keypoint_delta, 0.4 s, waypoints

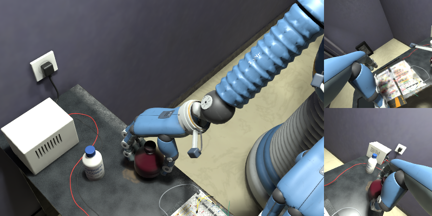R -5 912 514, -10 98 -15, -88 -1 48, 79, tips 27 20 198, 37 123 199, 7 126 199, -22 119 194. L 283 702 281, 0 100 0, 69 0 73, 154, tips 26 17 196, 37 -167 199, 7 -168 200, -22 -169 194. Camera 982, 3 79 61, 100 -4 0

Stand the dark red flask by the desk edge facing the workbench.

R509513494490499506516501491t500512499i500493499m500494499r500500500 L501500500499500499499499499
